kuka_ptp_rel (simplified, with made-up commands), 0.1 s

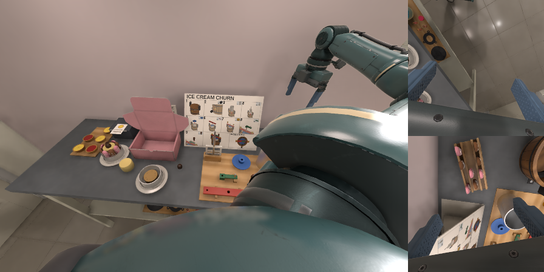R joints 80 112 -72 79 92 -100 -96, 191 -698 291, 0 0 -100, -89 45 1, 104. L joints 117 63 -82 129 121 -106 71, 299 230 386, 0 -1 -100, 0 100 -1, 110. Torso joints 470. Base. Head -43 45. Camera 88 -56 580, 52 -49 -70, -69 -73 0

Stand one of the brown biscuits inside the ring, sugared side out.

R: PTP_REL {A1 0.01, A2 0.08, A3 0.13, A4 0.31, A5 -0.03, A6 -0.11, A7 0.23}
L: PTP_REL {A1 -0.07, A2 0.26, A3 -0.01, A4 0.00, A5 -0.08, A6 -0.02, A7 -0.25}
SET_base({forward -13.5, left -11.0, turn_left 0.00})
